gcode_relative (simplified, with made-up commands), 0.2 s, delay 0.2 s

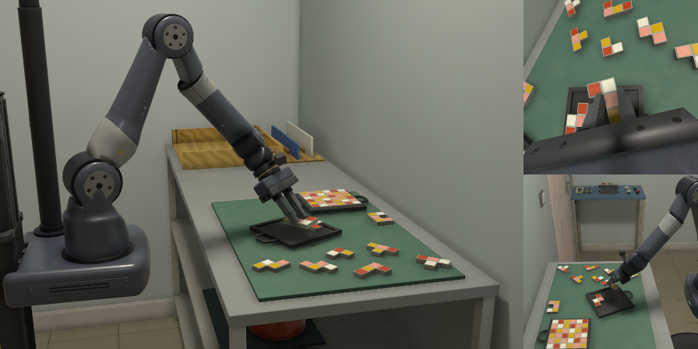R 544 24 80, 47 -42 -77, -75 -65 -11, 23. Base. Camera 170 -1378 588, 19 94 -27, 98 -20 -1

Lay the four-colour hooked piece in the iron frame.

G91 G1 X-9.9 Y1.2 Z-3.8 A-1.1 B2.2 C-4.4 S0.1
